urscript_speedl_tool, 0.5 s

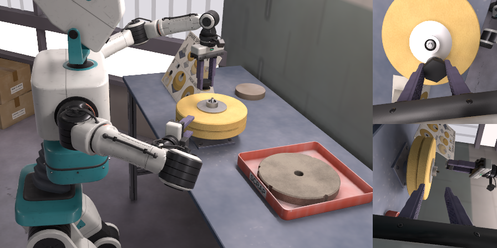R 41 733 1376, 36 9 93, 4 -100 8, 46. L 103 690 1646, 0 100 1, -79 0 -61, 44. Base. Camera 913, 2 47 88, 100 -4 0

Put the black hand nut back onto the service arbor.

speedl(in_tool([0.000, 0.000, 0.000, 0.00, 0.00, 0.00]), a=5) # right
rq_move(164) # right
speedl(in_tool([0.078, -0.009, 0.005, 0.00, 0.00, -0.51]), a=5) # left
rq_move(186) # left
set_base([0.000, 0.000, 0.000])
